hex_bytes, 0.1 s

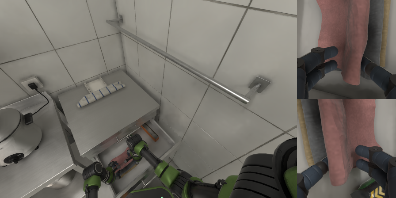R -121 936 273, -35 92 15, -57 -34 75, 27, tips 0 -23 145, 12 21 146, -12 21 147. L -215 935 201, 15 85 51, 57 34 -74, 26, tips 0 22 145, 12 -21 146, -12 -21 147. Base. Head -8 48. Camera 995, 0 74 67, 100 0 0

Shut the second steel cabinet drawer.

8027F37F0800800800BD980080080080080080080080080080680E7F0800800800BD380080080080080D7FB8008127FB800800800800800
